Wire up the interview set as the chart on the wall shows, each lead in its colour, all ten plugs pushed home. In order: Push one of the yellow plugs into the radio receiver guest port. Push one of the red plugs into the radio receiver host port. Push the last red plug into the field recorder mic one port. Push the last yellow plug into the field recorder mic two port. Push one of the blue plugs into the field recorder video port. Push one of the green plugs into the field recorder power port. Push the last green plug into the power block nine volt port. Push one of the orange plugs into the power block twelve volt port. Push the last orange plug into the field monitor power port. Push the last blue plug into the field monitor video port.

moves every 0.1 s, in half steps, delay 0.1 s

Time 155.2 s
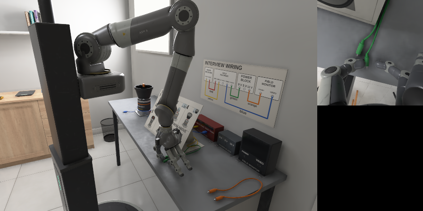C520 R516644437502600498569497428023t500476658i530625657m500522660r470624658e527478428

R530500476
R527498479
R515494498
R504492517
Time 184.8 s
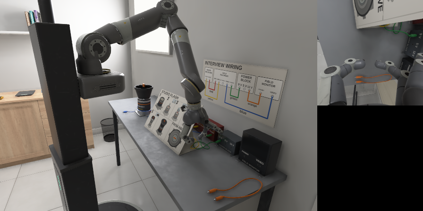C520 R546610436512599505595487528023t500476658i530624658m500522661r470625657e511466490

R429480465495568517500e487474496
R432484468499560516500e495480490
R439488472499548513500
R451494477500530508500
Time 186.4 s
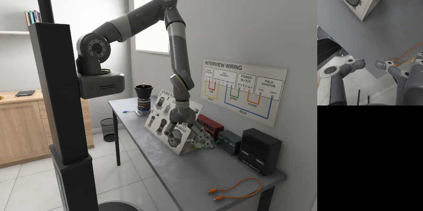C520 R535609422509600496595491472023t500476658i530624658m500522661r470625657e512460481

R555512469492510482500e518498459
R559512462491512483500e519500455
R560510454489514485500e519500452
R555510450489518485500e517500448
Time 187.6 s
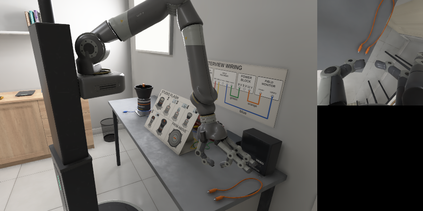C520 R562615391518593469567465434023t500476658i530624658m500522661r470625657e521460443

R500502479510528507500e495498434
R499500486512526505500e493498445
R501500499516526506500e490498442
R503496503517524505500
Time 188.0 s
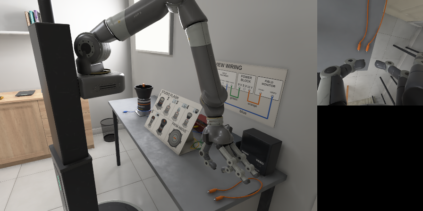C520 R562615388507597475552475419023t500476658i530624658m500522661r470625657e519460429

R505494507519520503500e487498448
R506494508519516503500e488500454
R508492512519514503500e488500460
R508492512517512502500e490500464
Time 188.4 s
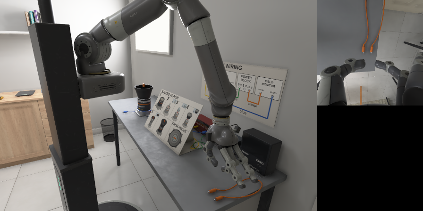C520 R563614390502599488541488410023t500476658i530624658m500522661r470625657e517460420

R509492511514510502500e491498471
R507492507510508501500e493500478
R505494507508504500500e494500486
Re497500492
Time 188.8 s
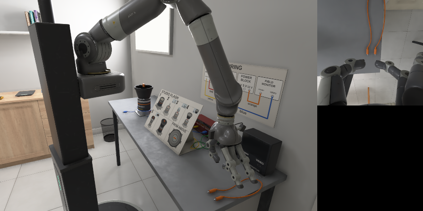C520 R565612392501600496536496407023t500476658i530624658m500522661r470625657e515459415

hold
hold
hold
hold
R500502500
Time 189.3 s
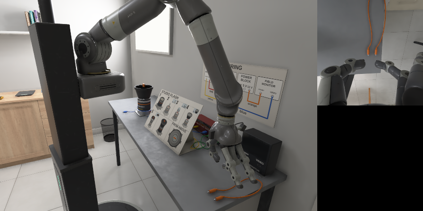C520 R565612392501600497536497407023t500476658i530624658m500522661r470625657e515459415

R500512500e499512499
R500528500e499528499
R500540500e500540500
R500550500e503548500
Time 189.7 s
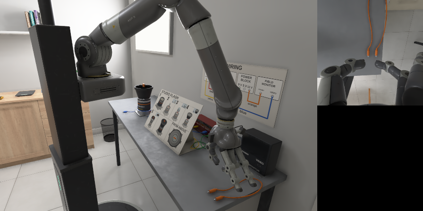C520 R565618392501600497536497407023t500476658i530624658m500522661r470625657e515465415

R500550500e503548500
R500544500e501544499
R500540500e500540500
R499538501e499538501
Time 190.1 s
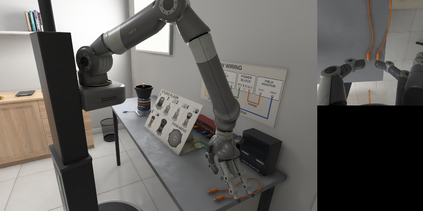C520 R565629392501600497536497407023t500476658i530624658m500522661r470625657e516475414

R500540500e500540500
R500536500e500538500
R500524500e496528502
Re494512503
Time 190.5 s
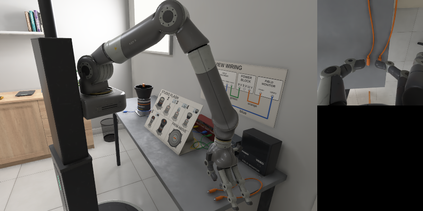C520 R565636392501600497536497407023t500476658i530624658m500522661r470625657e515483415

hold
R500502500
R500504500
hold
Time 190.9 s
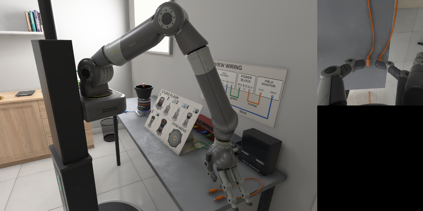C520 R565636392501600497536497407023t500476658i530624658m500522661r470625657e515484415

R497502500
R489506501501500496500
R482514500501498493500
R482524500503498494500
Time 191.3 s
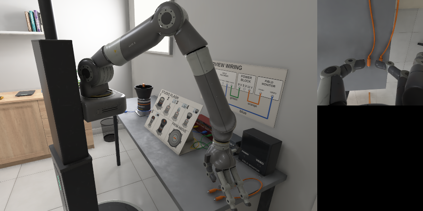C520 R563638392504600497536496407023t500476658i530624658m500522661r470625657e514483413

R489530501
R496528499500500497500
R499520501
R496510507500500500500
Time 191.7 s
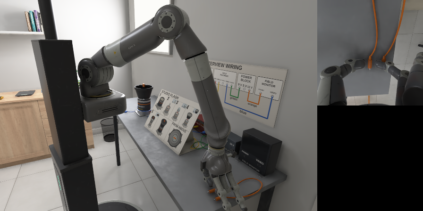C520 R561644393506600498536496407023t500476658i530624658m500522661r470625657e515487411

R495504512
R495500514
R494500516
R494500516
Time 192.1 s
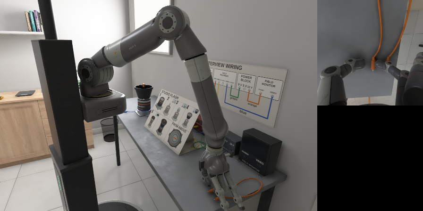C520 R560644395506600498536496407023t500476658i530624658m500522661r470625657e516486412

R498502514
R512502511
R522504506
R517506502
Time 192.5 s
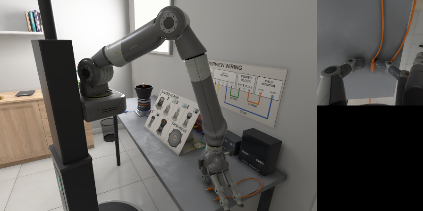C520 R562645398506600498536496407023t500476658i530624658m500522661r470625657e517487414

hold
R500500500
hold
hold
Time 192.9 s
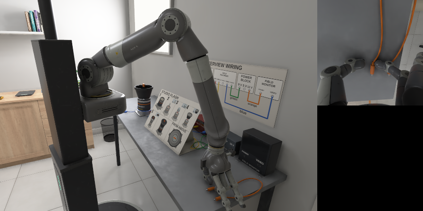C520 R563645398506600498536496407023t500476658i530624658m500522661r470625657e517488414

Rm500499499
Rt500504500m500494499
hold
Rt500504500m500495500
Rt500504500m500495500
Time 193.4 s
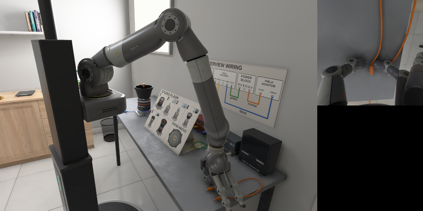C520 R563645398506600498536496407015t500479658i530624658m500517660r470625657e517488414

Rm500496500
Rt500503500m500495500
Rt500504500m500495500
Rt500504500m500495500
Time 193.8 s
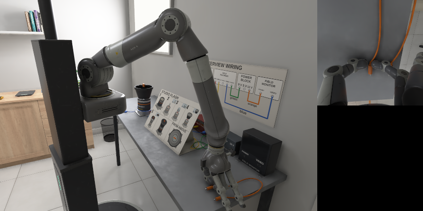C520 R563645398506600498536496407006t500482658i530624658m500512660r470625657e517488414

Rt500504500m500495500
Rt500504500m500495500
Rt500503498m500496498r500499501
Rt500503498i500499501m500495497r500497503
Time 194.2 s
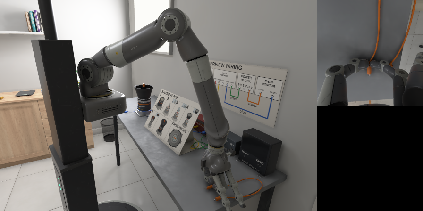C520 R563645398506600498536496407000t500485659i530624658m500509661r470625657e517488414

Rt500504498i500497502m500494497r500496503
hold
R500496500i500498502r500498502
R500490500i500495504r500495504
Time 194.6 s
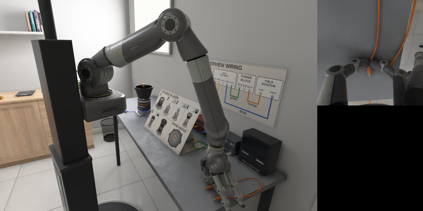C520 R563645398506600498536496407000t500486658i530621660m500508660r470621660e517487415

R500482500i500493505r500493505
R500476500i500496503r500498502
R500474500i500497502
R500474500r500506495
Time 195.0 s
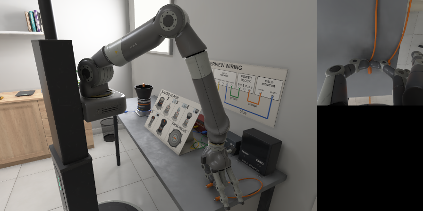C520 R563640398506600498536496407000t500486658i530616664m500508661r470615666e515484415

R500478500
R500486500
R500492500
hold
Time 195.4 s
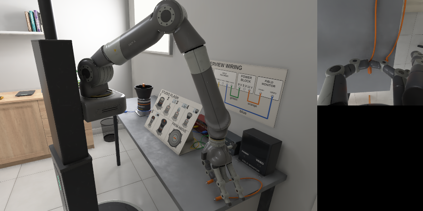C520 R563636398506600498536496407000t500486658i530614665m500508661r470613667e514481416

hold
Ri500502498r500506495
Ri500512490
Ri500511491
Rr500506495
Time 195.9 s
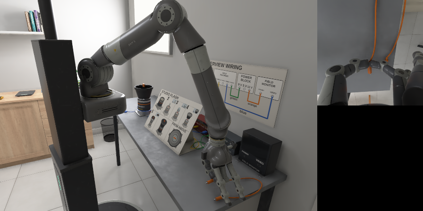C520 R563636398506600498536496407000t500486658i530623658m500508661r470614666e514481416

Ri500504497r500506495
Rr500506495
Rr500506495
hold
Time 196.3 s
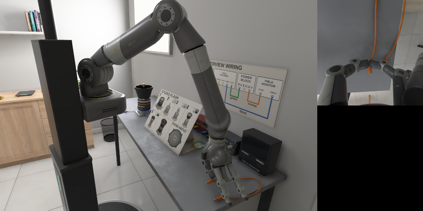C520 R563636398506600498536496407000t500486658i530627655m500508661r470617664e514481416

hold
hold
R502490504499490499500
R503482508499476499500
R506482514496462499500
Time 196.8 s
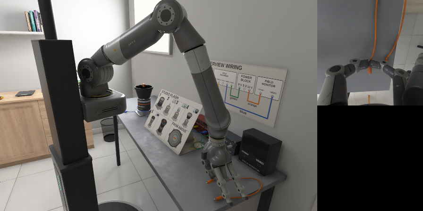C520 R563635398506600498542495409000t500486658i530627655m500508661r470619662e513479416

R512486519496452499500
R514492523496444496500
R513496525496438496500
R514496526496434496500
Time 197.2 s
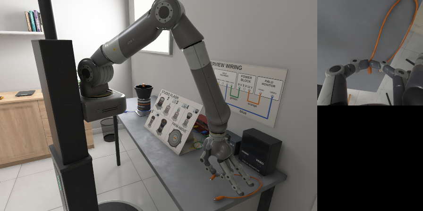C520 R566633403509600497573491433000t500486658i530627655m500508661r470619662e512478415

R517496529495434493500
R516498530497436492500
R516500530500436492500
R516500533500436492500e486510455
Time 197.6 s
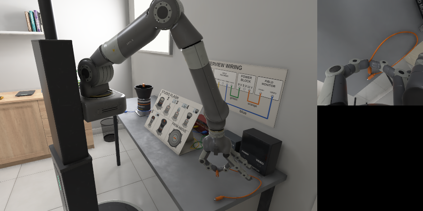C520 R570632410515599500596485478000t500486658i530627655m500508661r470619662e510478411

R515500535500436492500e488514454
R516500539501434490500
R518500540504436490500
R518500543505436491500
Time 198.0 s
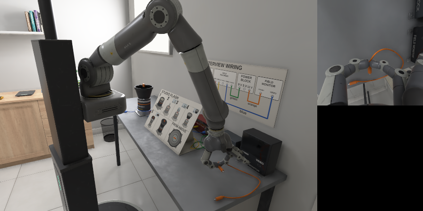C520 R574632418520598509593478528000t500486658i530627655m500508661r470619662e507482401

R519500544507436490500
R518500546508436488500
R518502549509436490500
R517502547510436492500
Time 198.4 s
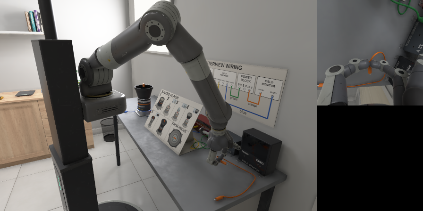C520 R578632429519595523566470569000t500486658i530627655m500508661r470619662e505493387

R517502547511436494500
R516502544512436495500
R516504544511434497500
R518506546511434497500
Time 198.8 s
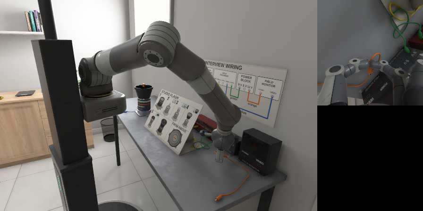C520 R581632439507592538524462589000t500486658i530627655m500508661r470619662e506509381

R522508547510436498500
R528510544508440500500
R532512542507448501500
R533514535504466501500
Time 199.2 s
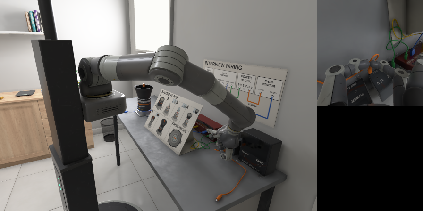C520 R586634449488589543480455587000t500486658i530627655m500508661r470619662e517523391

R530512527503480500500
R518506513
hold
hold
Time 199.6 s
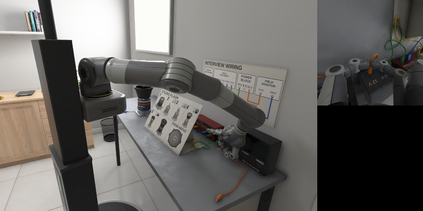C520 R591636454482588543469453583000t500486658i530627655m500508661r470619662e521528398

R499500499
hold
hold
R506502503
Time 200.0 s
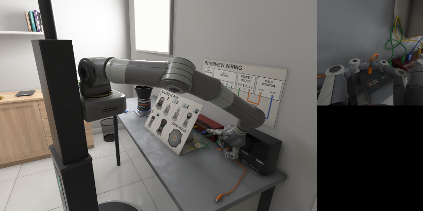C520 R591636454482588543469453583000t500486658i530627655m500508661r470619662e521528398

R510502507
R509502508
R509500505
R507500504
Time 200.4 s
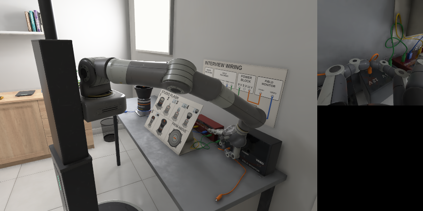C520 R593637455482588543469453583000t500486658i530627655m500508661r470619662e522529400

R506500503
R507500504
R510500504499500501500
Rr500506495
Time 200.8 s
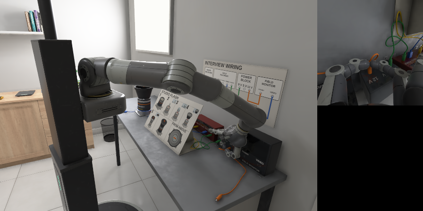C520 R594637455484589543469454583000t500486658i530627655m500508661r470619662e522529400

hold
hold
R506498503500500500500r500505495
R506496503503504494500e493502483
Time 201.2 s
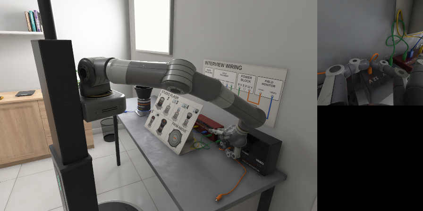C520 R594637455485589544469454583000t500486658i530627655m500508661r470623658e522529399

R506494500502504491500r500504496
R506494500504504490500
hold
R506494503501502499500
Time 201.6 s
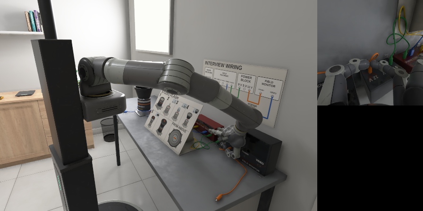C520 R595637455492588546469454583000t500486658i530627655m500508661r470624657e519528394

R509496505
R512496505
R515496508
R516496509
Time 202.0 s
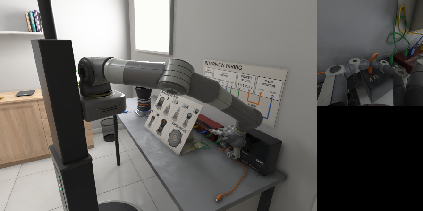C520 R595637455491588546470454583000t500486658i530627655m500509661r470624657e519529395

R518494510
R520494510
R520496510
R520496510
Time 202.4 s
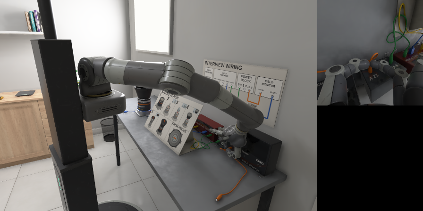C520 R596637456491588546470454583000t500486658i530627655m500509661r470624657e520529396

hold
hold
R512496505t500493500i500498502m500510499r500501499
R504496501t500487501m500517498
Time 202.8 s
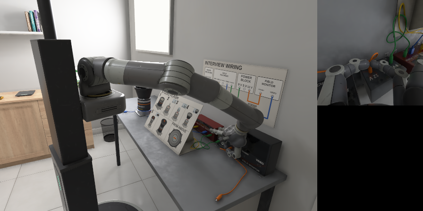C520 R596637456492588546470454583000t500486658i530626656m500509660r470624657e520529395

R501496501t500485501m500519498
Rt500489501m500510500
R499500499t500497500m500501501
R498498496t500502499m500497501
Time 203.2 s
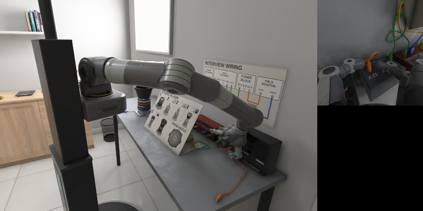C520 R596636456492588546469454583029t500473658i530625657m500525659r470624658e519528395

R492490485500504500500t500503500
R483482474497512500500
R474480460494526500500
R468484449493538499500
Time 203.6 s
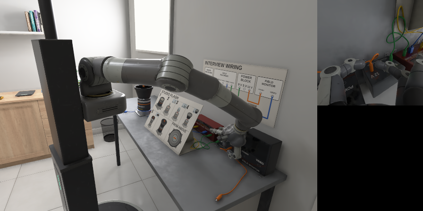C520 R593633450497589545479456587024t500475658i530625657m500523660r470623658e515522389

R466490442492550500500e449438449
R467494441490558502500e456432465
R469498442489560503500e468426487
R473500443488562505500e479422508
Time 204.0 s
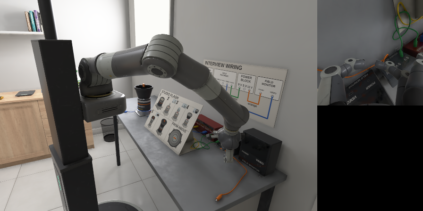C520 R586632437514593535518463591023t500476658i530625657m500523660r470623658e506507381

R474502442489562506500e491428525
R476500443490562508500
R476500443490562508500
R477500445492562509500
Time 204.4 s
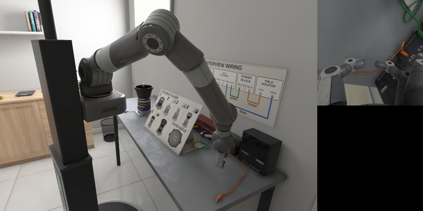C520 R581632424522596519561471574023t500476658i530625657m500523660r470623658e505491389

R480498444493564510500
R481498443493562510500
R482498446495562512500
R483498450498562511500
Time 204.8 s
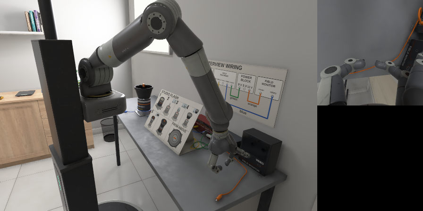C520 R576632411520598505591479537023t500476658i530625657m500523660r470623658e507483400

R483498450498562511500
R485498451498564511500
R485498454499564510500
R485500454502562510500
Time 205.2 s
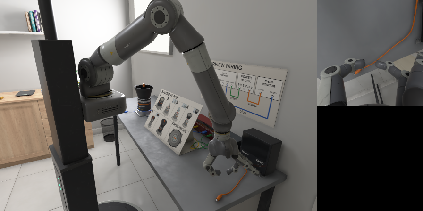C520 R573632400513599497598487488023t500476658i530625657m500523660r470623658e509481406

R485502454503560508500
R486504455505560507500e502510491
R488508462505554507500e504514487
R488512468503546506500e505516488
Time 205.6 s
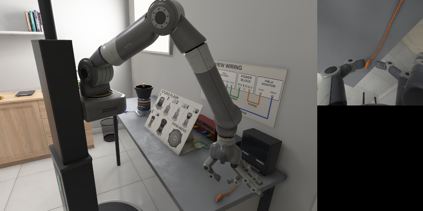C520 R569633390505600496583494445023t500476658i530625657m500523660r470623658e510483405

R493518478503534503500e507518493
R495522485503522503500
R497514492501510501500
hold
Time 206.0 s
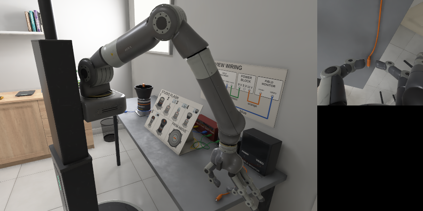C520 R568637386502600498572497430023t500476658i530625657m500523660r470623658e512487403

hold
hold
R499510501500504500500
R499522501500508500500
